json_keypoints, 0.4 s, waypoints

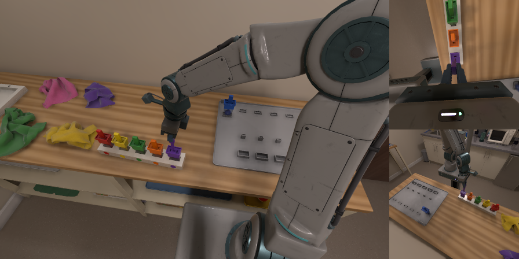R 352 296 1053, -2 18 -98, 100 -7 -4, 11. Base. Camera -2 161 1573, 60 9 -79, 15 -99 0
{"arm": {"points": [355.3, 274.9, 1171.1, 337.1, 297.1, 1053.6, 367.9, 295.0, 1052.5]}, "base": [0.0, 0.0, 0.000]}

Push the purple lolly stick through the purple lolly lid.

{"arm": {"points": [356.6, 273.0, 1161.5, 343.9, 294.8, 1043.8, 363.9, 293.5, 1043.1]}, "base": [0.2, 0.0, 0.000]}
